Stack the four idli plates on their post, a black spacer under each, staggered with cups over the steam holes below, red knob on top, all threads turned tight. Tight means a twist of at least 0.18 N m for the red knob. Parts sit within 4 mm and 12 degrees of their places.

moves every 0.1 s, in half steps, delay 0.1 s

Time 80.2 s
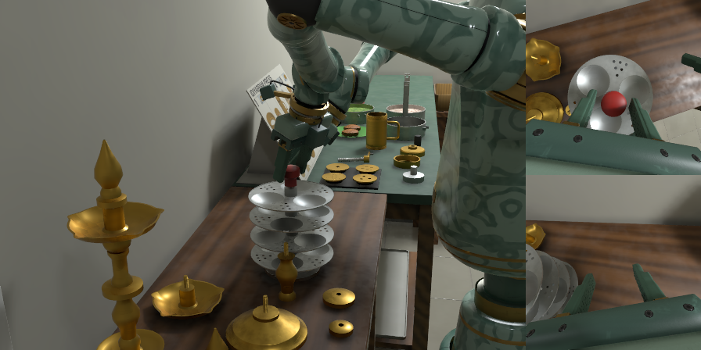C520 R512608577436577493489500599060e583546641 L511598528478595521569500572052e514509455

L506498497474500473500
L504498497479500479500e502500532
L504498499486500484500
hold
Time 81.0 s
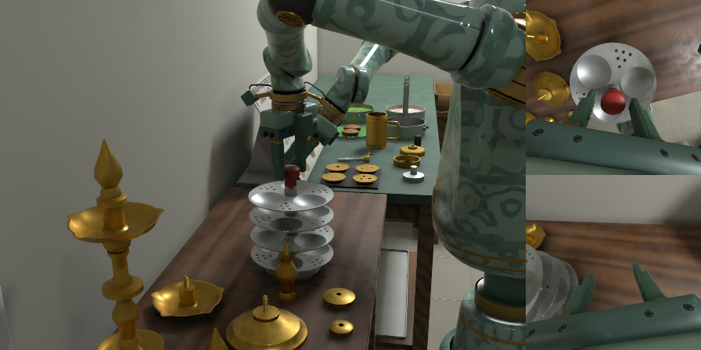C520 R512608577437577493489500599060e583546641 L512598528500600500569500572052e514509463

L500498500500492500500
L502498498500480500500
L502498500500444500500
L502500500500408500500
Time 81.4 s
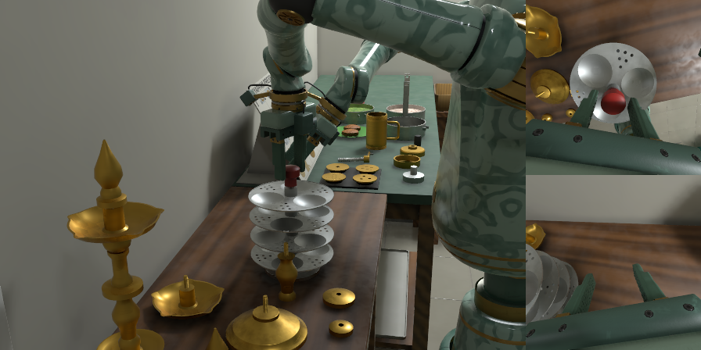C520 R512608577436577493489500599060e583546641 L512597528500600500564500576048e514509463

L500500500500390500500
L502500500500386500500e507486509
L500498500500386500500e500500500
L500498498500386500500e500500500
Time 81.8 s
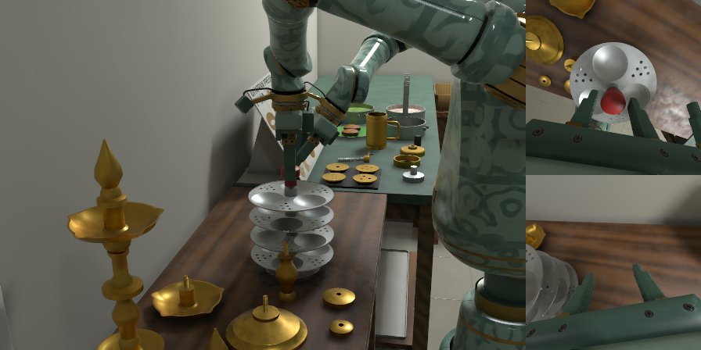C520 R512608577436577493489500599060e583546641 L512598528500600500498500600048e517504466

L500500498500386500500e503496504
L502500500500386500500e502496502
L502498502500386500500e500500500
L500498500500386500500e498504498
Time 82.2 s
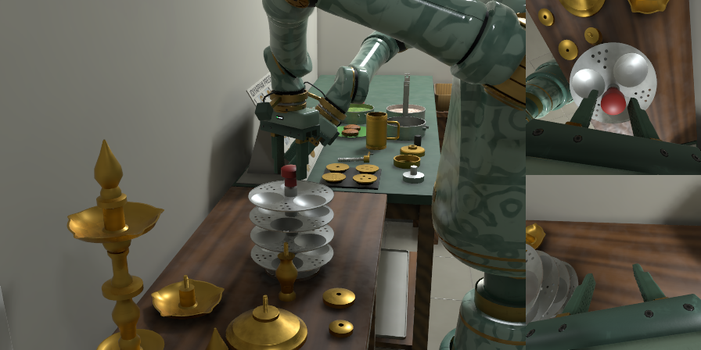C520 R512608577436577493489500599060e583546641 L512598528500600500425500566048e517504466

L500498500500384500500e497504496
L502500500500386500500e500500500
L502500500500386500500e503496504
L502500498500386500500e502496502
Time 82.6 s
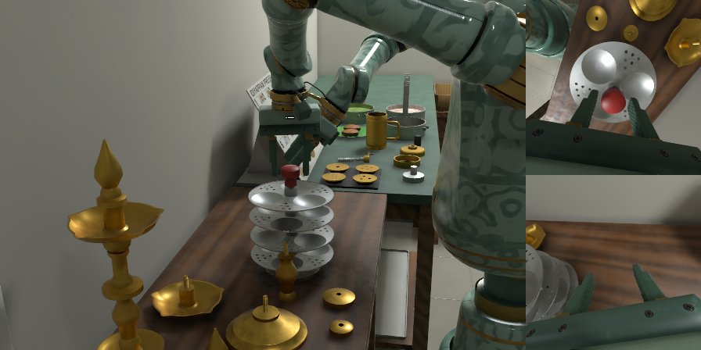C520 R512608577436577493489500599060e583546641 L512597528500600500401500490048e517504466

L500498500500386500500e500500498
L500498500500386500500e498504498
L500500500502386500500e498504498
L502500500502386500500e500500502
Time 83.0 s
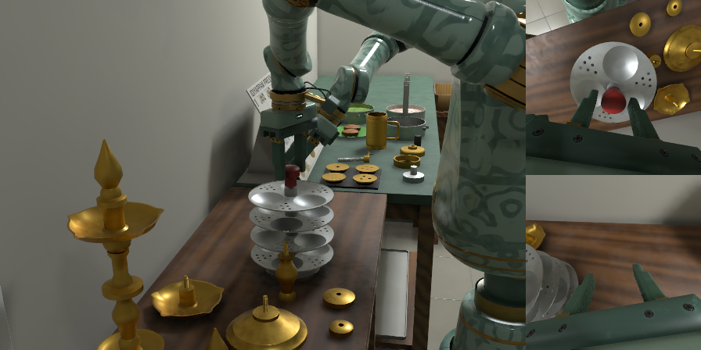C520 R512608577436577493489500599060e583546641 L512597528500600500440500420048e517504466

L502500500500386500500e502496502
L502498500500386500500e503496504
L500498500500386500500
L500498500500386500500
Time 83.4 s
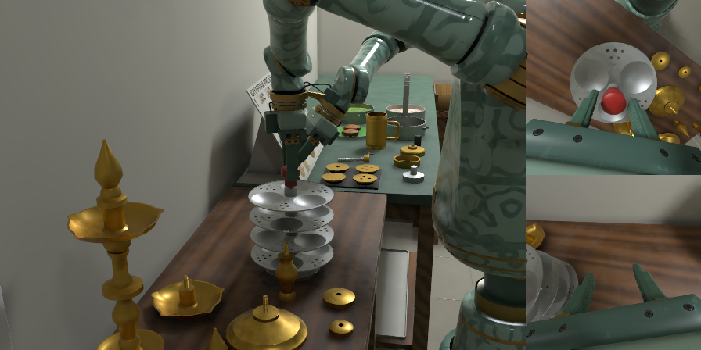C520 R512608577436577493489500599060e583546641 L512598528500600500518500402048e517503467

L502500500500384500500
L502498500500392500500
L502498500500432500500
hold
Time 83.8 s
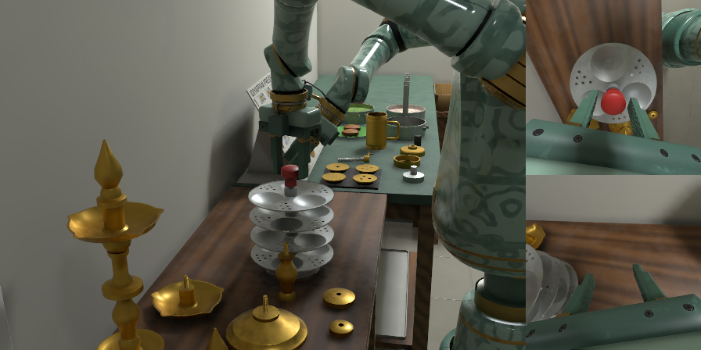C520 R512608577436577493489500599060e583546641 L512598528500600500583500445048e522497472

L500500498
hold
L500500500500502500476
L502498500500508500500
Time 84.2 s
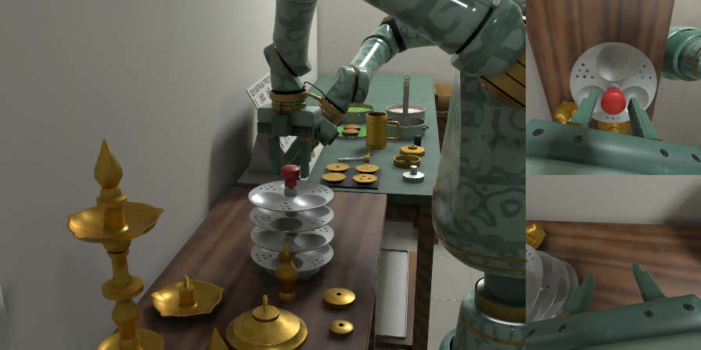C520 R512608577436577493489500599060e583546641 L512598528500600500589500455048e523496473

L500498500500520500500
L500500500500556500500
L502502498500590500500
L500502498500606500500
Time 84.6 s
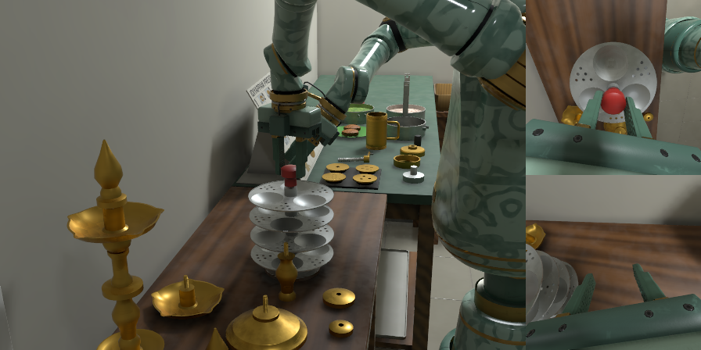C520 R512608577436577493489500599060e583546641 L512598528500600500579500439034e521497471

L500504498500608500500
L500504500500610500500
L500504500500612500500
L500504498500612500500
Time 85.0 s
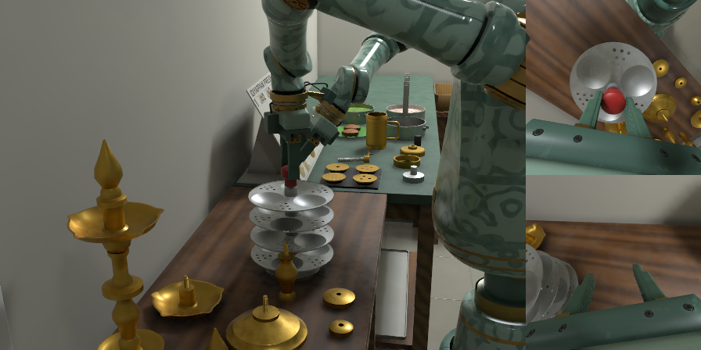C520 R512608577436577493489500599060e583546641 L512598528500600500514500401034e516506465

L500504498500612500500
L500504498500610500500
L500504498500612500500
L500504498500612500500
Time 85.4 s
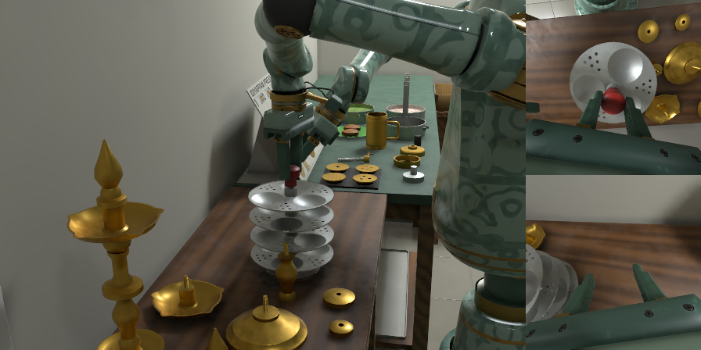C520 R512608577436577493489500599060e583546641 L512598528500600500439500421034e512514461

L500504498500612500500
L500504498500610500500
L500504498500610500500
L500504498500612500500
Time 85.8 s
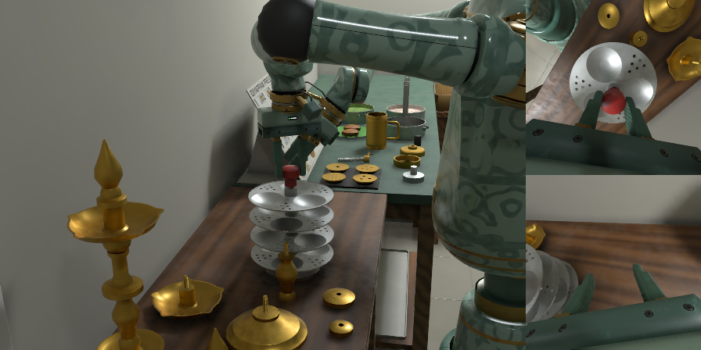C520 R512608577436577493489500599060e583546641 L512598528500600500401500489034e510522458

L500504498500610500500
L500504498500610500500
L500504498500612500500
L500504498498612500500
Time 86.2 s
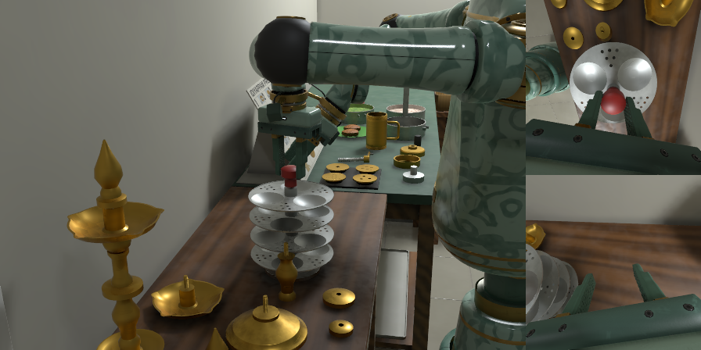C520 R512608577436577493489500599060e583546641 L512598528500600500422500563034e509530456

L500504498498612500500
L500504498500612500500
L500504498500612500500
L500506498500612500500
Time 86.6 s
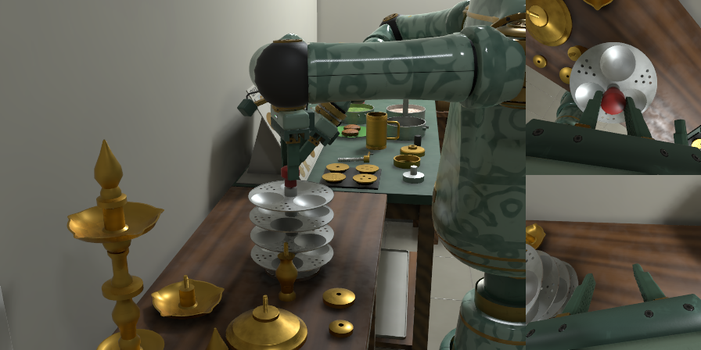C520 R512608577436577493489500599060e583546641 L512598528500600500490500600034e509537455

L500506498498610500500
L500506498498610500500
L500506498500612500500
L500506498500612500500
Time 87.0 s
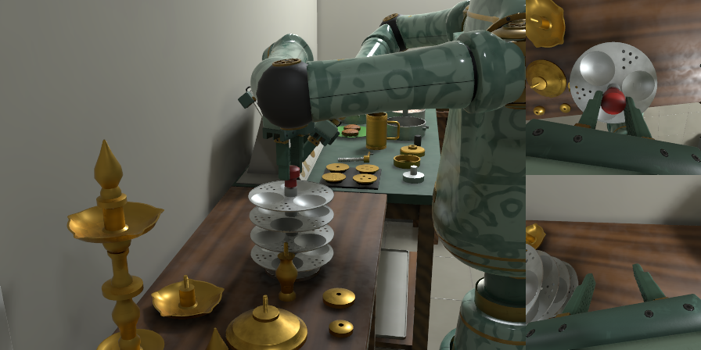C520 R512608577436577493489500599060e583546641 L512598528500600500564500577034e509544455

L500506498500610500500
L500506498498610500500
L500506498498610500500
L500506498500612500500
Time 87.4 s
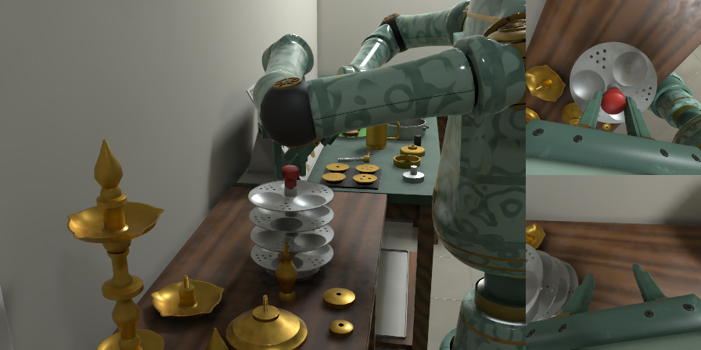C520 R512608577436577493489500599060e583546641 L512598528500600500600500508034e510550455

L500506498500604500500
L500506498500568500500
hold
hold
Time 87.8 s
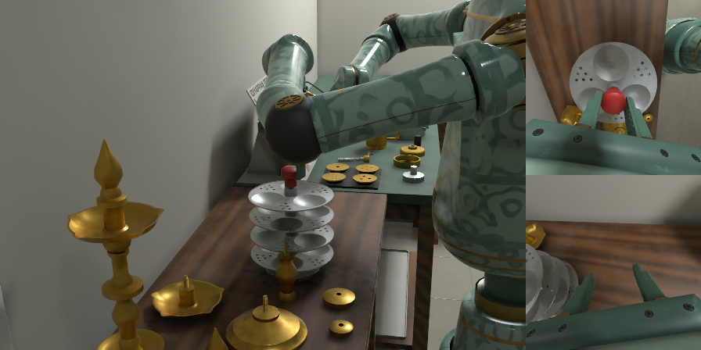C520 R512608577436577493489500599060e583546641 L512598528500600500583500444034e512556456

hold
L500502500500492500514
L500500500500478500500
L502498500500444500500
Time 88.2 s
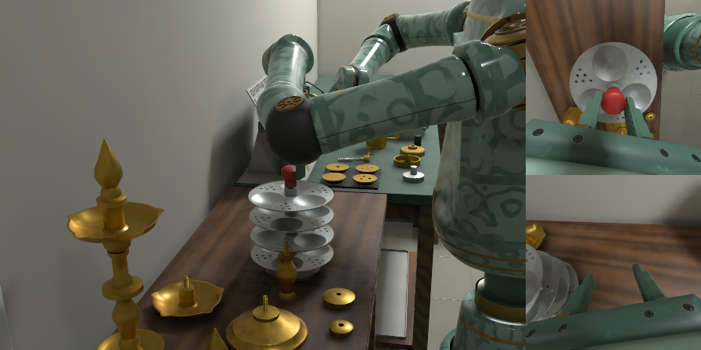C520 R512608577436577493489500599060e583546641 L512598528500600500582500443040e512556456

L502498500500410502500
L502498500500392502500
L502498500500390500500
L500498500500388500500e495470497
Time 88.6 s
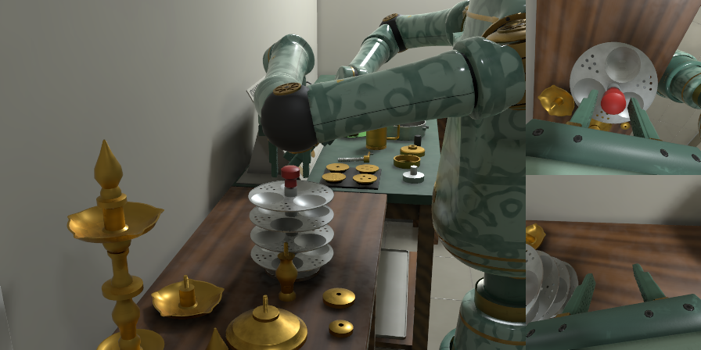C520 R512608577436577493489500599060e583546641 L512598528499600500600501496048e510550455

L500498498500388500500
L502500498500390500500
L502498500500388500500
L500498500502388500500
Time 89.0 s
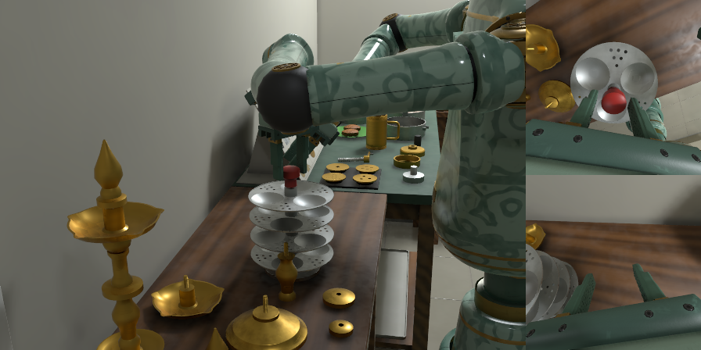C520 R512608577436577493489500599060e583546641 L512598528500600500572500569048e510543455

L500498500502388500500
L502500500500388500500
L502498500500390500500
L502498500500390500500
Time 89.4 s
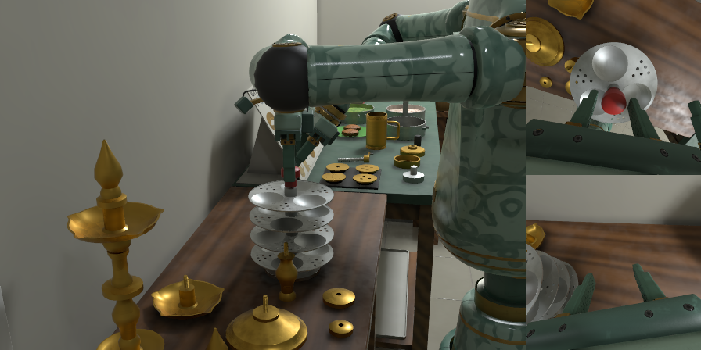C520 R512608577436577493489500599060e583546641 L512598528500600500500500600048e509536455

L502498500500390500500
L500500500500388500500
L500498500500388500500
L500498500500388500500
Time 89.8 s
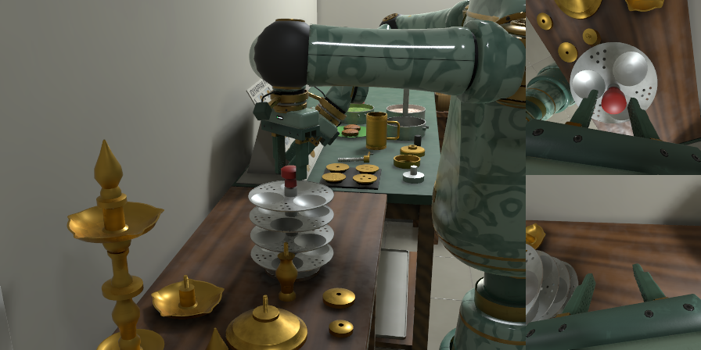C520 R512608577436577493489500599060e583546641 L512598528500600500428500570048e509529456

L502498500500390500500
L502498500500390500500
L502498500500388500500
L500500500500388500500
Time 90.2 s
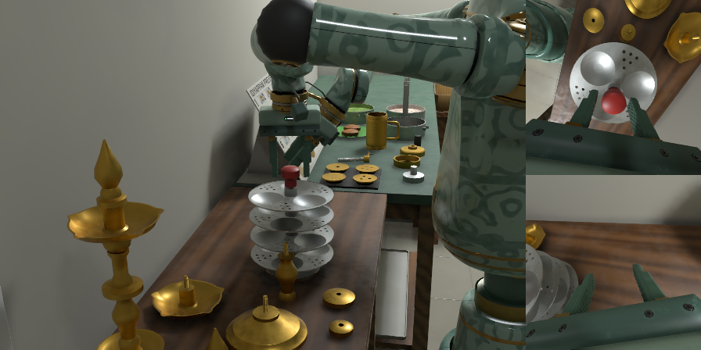C520 R512608577436577493489500599060e583546641 L512598528500600500400500497048e511521458

L500500500500390500500
L502498500500388500500
L502498500502390500500
L502498500502390500500
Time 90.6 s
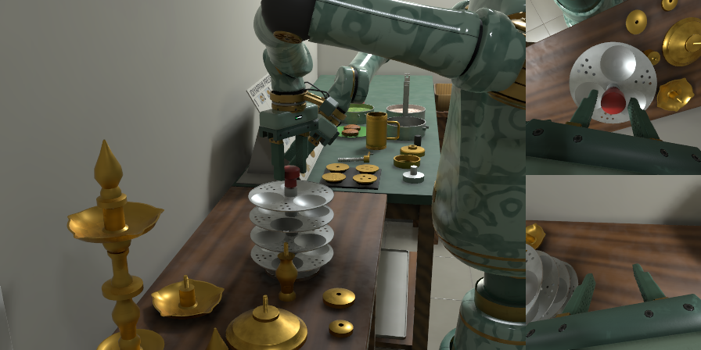C520 R512608577436577493489500599060e583546641 L512598528500600500433500426048e513513461

L500498500500390500500
L500498500500388500500
L500498500500388500500e515472518
L502500500500390500500e512478515
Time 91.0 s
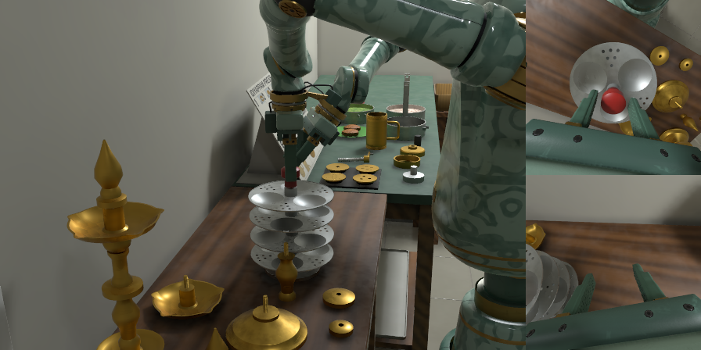C520 R512608577436577493489500599060e583546641 L512598528500600500507500400048e516506465

L502500498500388500500
L502498500500388500500
L502498500500396500500
L500498500500434500500
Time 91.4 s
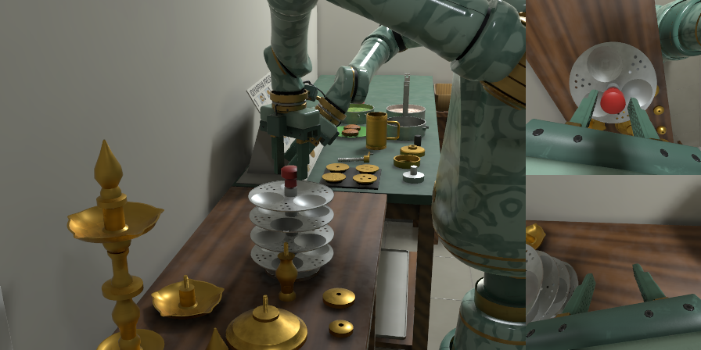C520 R512608577436577493489500599060e583546641 L512598528500600500577500436048e519500469

hold
hold
hold
L502500500500508500476
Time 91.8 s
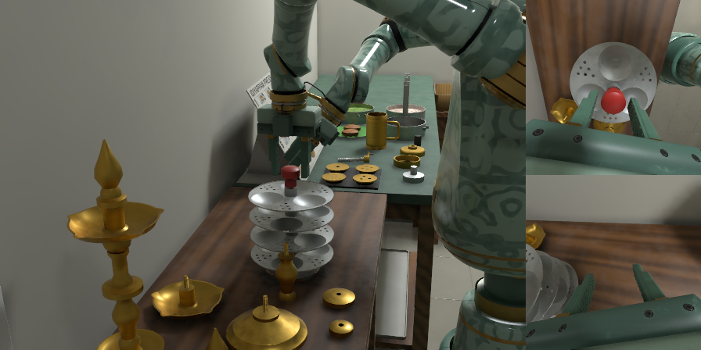C520 R512608577436577493489500599060e583546641 L512598528500600500592500461048e521497472

L500500500500522500500
L500502500500556500500
L500502500500590500500
L500502500500606500500
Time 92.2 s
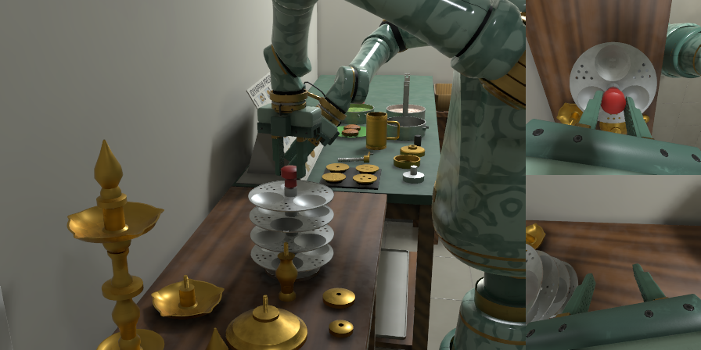C520 R512608577436577493489500599060e583546641 L512598528500600500583500445034e520499470

L500504500500610500500
L500504498500612500500
L500504500500612500500
L500504500500612500500
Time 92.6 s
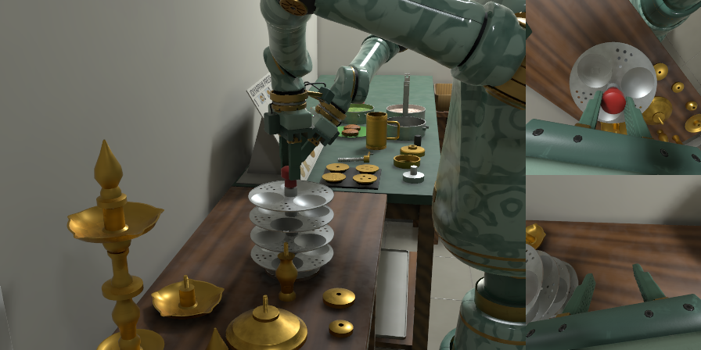C520 R512608577436577493489500599060e583546641 L512598528500600500521500402034e515507464

L500504500500612500500
L500504500500612500500
L500504500500610500500
L500504500500612500500
